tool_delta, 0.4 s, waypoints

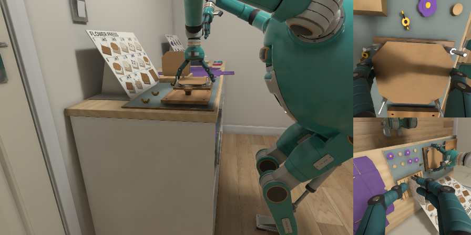R 157 -26 1258, -19 87 -46, -34 -50 -80, 17, tips 0 -18 146, 12 16 147, -12 16 146. L 76 174 985, 1 100 1, 97 0 -23, 126, tips 0 85 140, 12 -82 142, -12 -82 142. Base. Camera 1016, -1 34 94, 100 4 0

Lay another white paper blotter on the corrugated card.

R490508516500500500501t500499500i500500500m500500500 L500500501500500500500t500495501i500503501m500503502 B500500500
